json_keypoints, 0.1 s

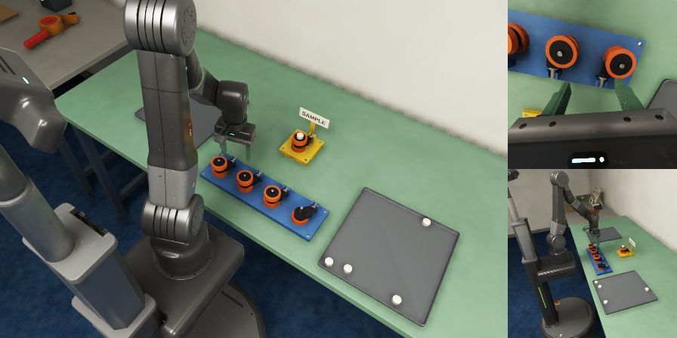R 381 56 102, 0 0 -100, -27 96 0, 69. Base. Camera -233 -420 982, 52 35 -78, 57 -82 1
{"arm": {"points": [380.6, 57.0, 222.4, 392.5, 13.7, 102.6, 368.7, 99.1, 102.2]}, "base": [0.0, 0.0, 0.000]}

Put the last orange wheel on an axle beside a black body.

{"arm": {"points": [394.6, 110.2, 218.0, 410.5, 68.2, 98.2, 378.6, 151.0, 97.8]}, "base": [0.0, 0.2, 0.000]}
